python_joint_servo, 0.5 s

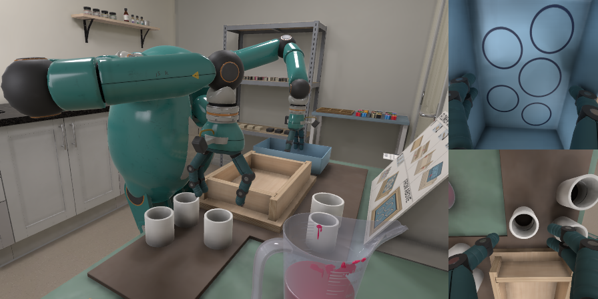R joints 51 82 -34 118 91 -96 -134, 383 -341 972, 0 0 -100, -100 -2 0, 71, tips 0 -45 145, 12 43 146, -12 43 146. L joints 112 73 -117 123 -85 57 -26, 375 243 911, 0 0 -100, -2 -100 0, 126, tips 0 77 142, 12 -77 144, -12 -77 144. Torso joints 480. Base. Camera 631 -789 1214, -46 84 -28, 87 48 3
right.servo_j([0.898, 1.438, -0.591, 2.052, 1.594, -1.682, -2.345])
right.gripper.move(0.071)
right.move_thumb(0.000, -0.045, 0.145)
right.move_index(0.012, 0.043, 0.146)
right.move_middle(-0.012, 0.043, 0.146)
left.servo_j([1.961, 1.279, -2.043, 2.150, -1.478, 1.003, -0.456])
left.gripper.move(0.126)
left.move_thumb(0.000, 0.077, 0.142)
left.move_index(0.012, -0.077, 0.144)
left.move_middle(-0.012, -0.077, 0.144)
torso.move(0.480)
base.move(0.000, 0.000, 0.000)

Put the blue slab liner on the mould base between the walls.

right.servo_j([0.897, 1.436, -0.592, 2.048, 1.593, -1.682, -2.347])
right.move_thumb(0.000, -0.045, 0.146)
right.move_index(0.012, 0.044, 0.146)
right.move_middle(-0.012, 0.044, 0.146)
left.servo_j([2.138, 1.331, -1.976, 2.154, -1.275, 1.162, -0.448])
left.move_thumb(0.000, 0.104, 0.125)
left.move_index(0.012, -0.100, 0.130)
left.move_middle(-0.012, -0.100, 0.130)
